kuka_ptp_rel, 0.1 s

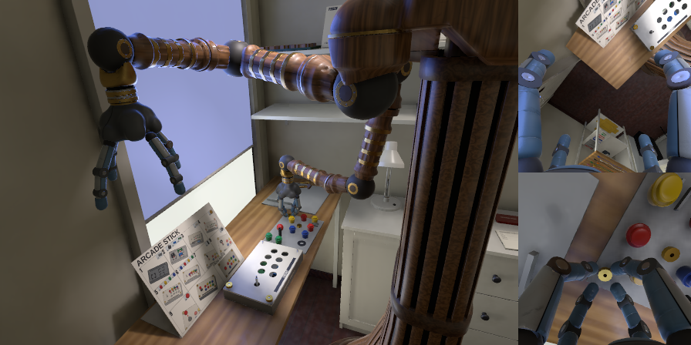R joints -57 8 80 94 -8 -95 -97, 536 -369 887, 0 0 -100, 28 96 0, 35, tips 0 -28 179, 27 0 179, 1 27 178, -28 0 179. L joints -27 98 80 118 -102 -95 -2, 526 486 1450, 0 0 -100, 0 -100 0, 195, tips 0 110 179, 110 0 179, 0 -110 179, -110 0 179. Torso joints 643. Base. Camera -27 914 1722, 45 -80 -39, -88 -47 -7

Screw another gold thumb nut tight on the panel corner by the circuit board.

R: PTP_REL {A1 0.15, A2 0.12, A3 0.14, A4 -0.53, A5 -0.11, A6 0.52, A7 -0.23}
R: GRIP(35.2)
